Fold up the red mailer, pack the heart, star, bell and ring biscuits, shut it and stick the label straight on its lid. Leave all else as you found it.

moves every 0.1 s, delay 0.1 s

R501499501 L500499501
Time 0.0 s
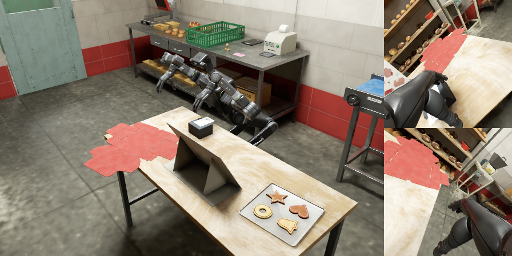C531 R448727770500600500411500455096t515488623i521606624m504606625r487607622l472604602e447697855 L509737715500600500589499545096t515512623i521394624m504394625r487393622l472396602e585729686

R501497502 L501496501
R502491502e500497499 L502491502e499496500
R502484503499500501500e502491500 L503485503499500501500e499491500
R503479502e504484501 L502480503e501484501
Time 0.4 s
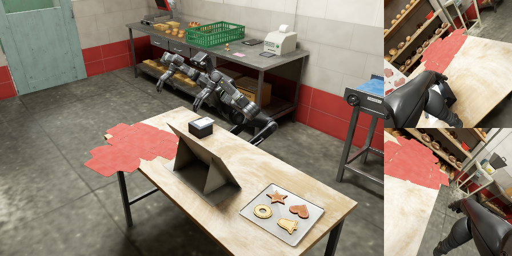C531 R449725770500600500411500455096t515488623i521606624m504606625r487607622l472604602e447697855 L509735715500600500589499545096t515512623i521394624m504394625r487393622l472396602e585729686

R503476502e506480501 L502477502e503478502
R502473502e508477500 L501473502e503475503
R500471502500500500500e508478500 L501471501e500476502
R499475501e507479501 L500473501e500478502
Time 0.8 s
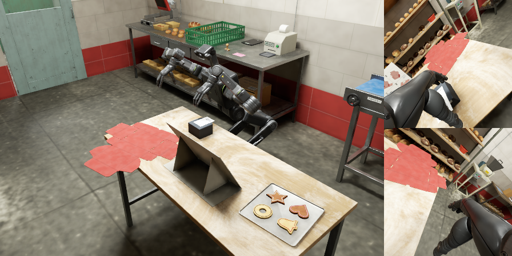C531 R450714770499600500411499455096t515488623i521606624m504606625r487607622l472604602e450689855 L510725716500600500589500545096t515512623i521394624m504394625r487393622l472396602e585720687

R500475501e508477501 L500475501500500501500e502477503
R501477501e508476502 L500476502e505476504
R501476502e508476502 L501476502e505475504
R500477502e508477502 L500476501e504475504
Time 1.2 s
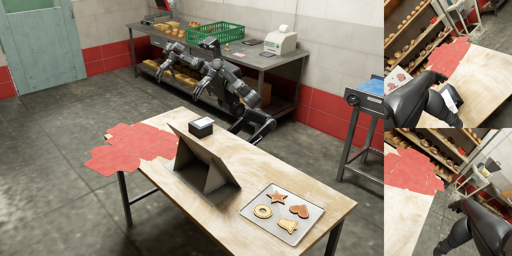C531 R450703770499600500411499455096t515488623i521606624m504606625r487607622l472604602e454677856 L510714716499600500589501545096t515512623i521394624m504394625r487393622l472396602e586708688

R500478501e507479501 L500478501e502478503
R500478500e507479500 L500478501e502478503
R500477501e507477501 L500477501e502477503
R500477502e507477501 L500476501e502476503
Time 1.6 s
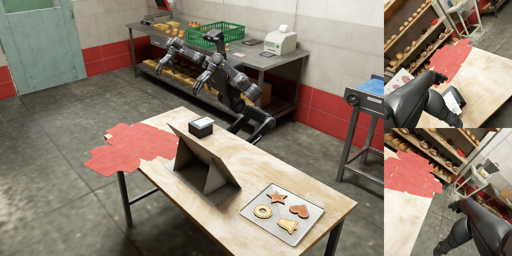C531 R450694770499600500411499455096t515488623i521606624m504606625r487607622l472604602e457668857 L510705716499600500589501545096t515512623i521394624m504394625r487393622l472396602e588699690

R500475502e507476501 L500475501e501476503
R499477501e507477500 L500476501e501477503
R499478501e507478500 L500477501500500499500e501478503
R499481501e505481500 L500480501e500481502
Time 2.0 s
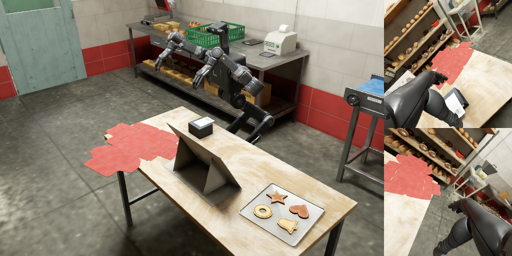C531 R449686770499600500411499455096t515488623i521606624m504606625r487607622l472604602e459660857 L510697716499600500589501545096t515512623i521394624m504394625r487393622l472396602e588692690

R500479501e505480500 L499479501e500481502
R500477501e506478500 L499477502e500480502
R500479501500500500500e505479499 L500478502e500481502
R500480501e504480499 L500479501e499483502
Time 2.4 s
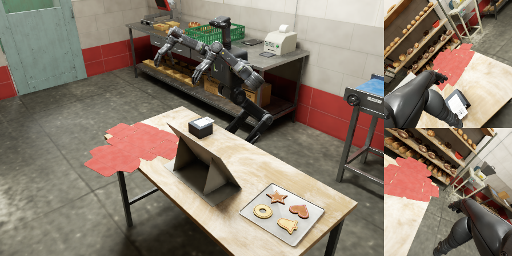C531 R449678770499600500411499455096t515488623i521606624m504606625r487607622l472604602e461652858 L509688716500600500589500545096t515512623i521394624m504394625r487393622l472396602e588683691

R499481501e504480500 L500481500e500483502
R499485501e503483500 L500485501e501485502
R499491501e501489500 L500490501e499492501
R500495501500500499500 Le497500500
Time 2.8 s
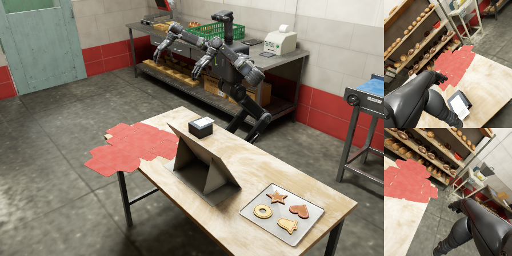C531 R448672770500600500411500455096t515488623i521606624m504606625r487607622l472604602e463644858 L509682715500600500589500545096t515512623i521394624m504394625r487393622l472396602e588677692

Re500500499 L500498502500500499500e497502500
hold
R501496502
hold
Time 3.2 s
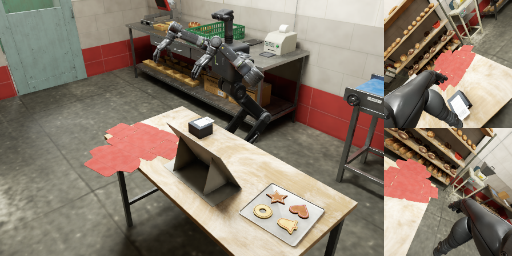C531 R448671769501600500411500455096t515488623i521606624m504606625r487607622l472604602e463643858 L509681715501600501589499545096t515512623i521394624m504394625r487393622l472396602e586676692

hold
Rt504502501i500502499
Rt531521502i501510496m500507499r500502499
Rt555551491i503526485m500518496r499512496l498504498
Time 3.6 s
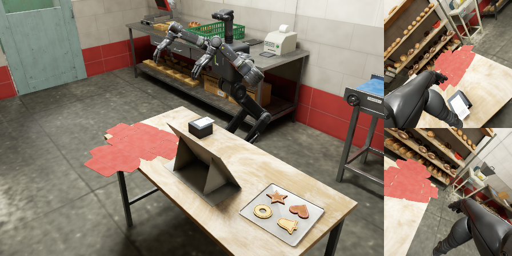C531 R448671770500600500411500455096t518489624i521606624m504607625r487607622l472604602e463643858 L509681715501600500589499545096t515512623i521394624m504394625r487393622l472396602e586676692

Rt553578471i505533477m500531489r497520491l494509493
Rt518587455i505527478m500536480r496532480l490515487
Rt488566461i503517483m501523485r496524483l491515485
Ri501507492m501511491r498513488
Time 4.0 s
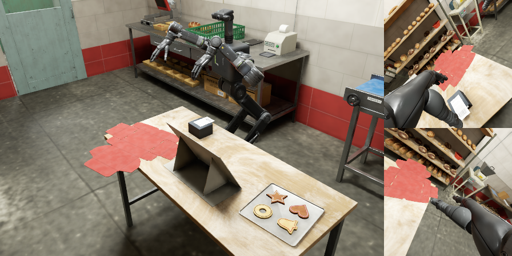C531 R448671769500600500411500455047t578580588i526638603m504645610r484636607l465614595e463643858 L509681715501600500589499545096t515512623i521394624m504394625r487393622l472396602e586676692

Rt488511494i499500500m500505496r499501498l497503496
Rt495497504i494480517m499486510r500494506l499502498
Rt493482511i491448527m499437520r502457521l501483511
Rt485468512i492423521m501402492r505414504l509444511
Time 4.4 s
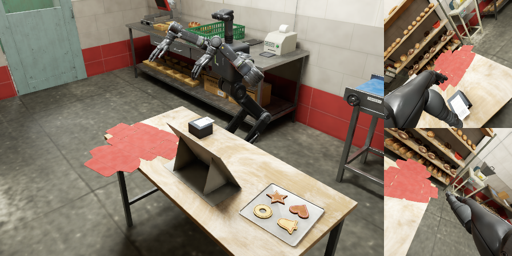C531 R448671769500600500411500455012t557594583i520617619m504626620r483628612l461616593e463643858 L509681715501600500589499545096t515512623i521394624m504394625r487393622l472396602e586676692

Rt473459503i497433507m503417456r507412466l515424483
Rt471463494i500467498m500460453r505447449l513443458
Rt480476493i500492498m500491479r503485464
Rt489487495i500498500m501498493l503497485
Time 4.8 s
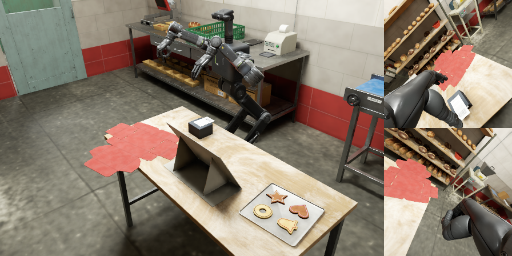C531 R448671770500600500411500455000t530553585i517554626m505544578r490540576l477539570e463643858 L509681716501600500589499545096t515512623i521394624m504394625r487393622l472396602e586676692

Rt495495498i500497499m501500496r500500494l501500495
Rt497497499i501494498l500501497
R502500500499500499500m500500499
R505502498497500496500t499500499i500501500
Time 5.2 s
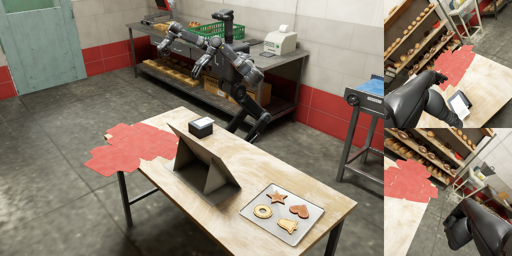C531 R448671769501600500411500455000t521544581i518547624m506544574r490540567l478539560e463643858 L509681715501600500589499545096t515512623i521394624m504394625r487393622l472396602e586676692

R510505495494500491500i499502501e497505502
R514507492491500487500i499502501e496506504
R518508490488500483500e494510505
R522507488486501479500e493512506
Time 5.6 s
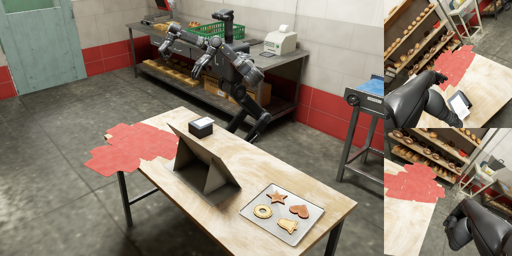C531 R454674765518598489412510454000t521544580i517547624m506543574r490540567l478539560e461646859 L509681716501600500589499545096t515512623i521394624m504394625r487393622l472396602e586676692

R526505486484502474500e493513508
R529501485483504470500e493514509
R530495486481506465500e491519510
R531487486480507460500e490523511
